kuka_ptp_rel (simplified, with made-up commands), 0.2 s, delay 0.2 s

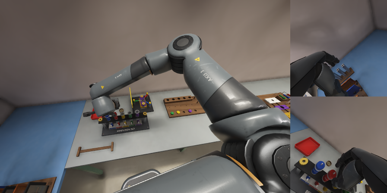R joints 100 28 -100 95 -119 72 -74, 505 59 208, 0 -3 -100, 99 -16 1, 32, tips 16 25 124, 26 72 124, 6 74 125, -13 42 59. L joints 35 142 -62 111 -92 52 -101, 347 603 356, 0 1 -100, -23 -97 0, 96, tips 17 13 122, 29 -106 123, 6 -107 125, -18 -107 121. Torso joints 728. Base. Head -17 48. Camera 126 -22 721, 64 -20 -74, -30 -95 0

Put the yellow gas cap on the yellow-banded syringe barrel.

R: PTP_REL {A1 0.41, A2 8.17, A3 -1.89, A4 6.39, A5 -0.30, A6 1.02, A7 3.02}
R: GRIP(40.2)
R: SET_middle({middle_x 0.0, middle_y -2.2, middle_z 0.1})
R: SET_ring({ring_x 0.1, ring_y 0.4, ring_z 1.6})
L: PTP_REL {A1 -0.02, A2 -0.13, A3 -0.14, A4 -0.21, A5 0.04, A6 -0.12, A7 -0.15}
